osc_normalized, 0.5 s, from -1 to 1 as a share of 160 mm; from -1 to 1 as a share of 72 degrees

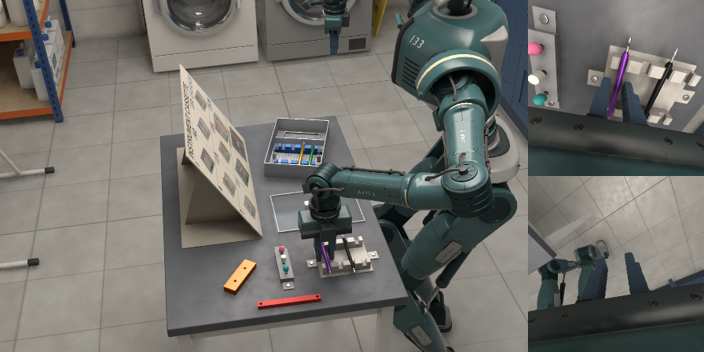R 293 -387 952, -1 0 -100, -14 -99 0, 26. L 347 405 845, 0 0 -100, -99 -17 0, 18. Base. Camera 385 1587 1968, 6 -79 -60, -100 -3 -5

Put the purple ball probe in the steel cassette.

[0.000, 0.000, 0.000, 0.000, 0.000, 0.000, 0.52, 0.000, -0.002, 0.011, 0.007, 0.000, 0.000, 1.00, 0.000, 0.000, 0.000]
